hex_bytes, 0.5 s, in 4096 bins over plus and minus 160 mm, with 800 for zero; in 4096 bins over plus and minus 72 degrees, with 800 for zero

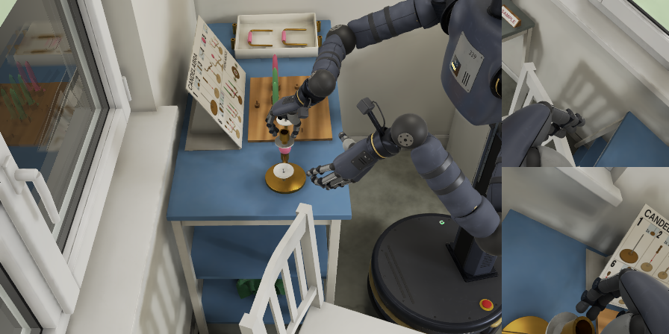R 31 1134 1240, 0 100 0, -93 0 38, 39, tips 13 19 124, 24 73 125, 6 73 125, -10 40 60, -22 40 54. L 122 938 942, -39 55 74, 64 -42 65, 96, tips 15 12 123, 21 -106 124, 4 -106 125, -13 -107 122, -28 -104 102. Base. Camera 1332, -4 72 70, 100 6 0

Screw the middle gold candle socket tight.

8047FC7F77FE7FE61FA0A8108258008017D68008017D88007FC8058438067F5829800800800800800800000800800800800800800800800800800800800800800800800800800
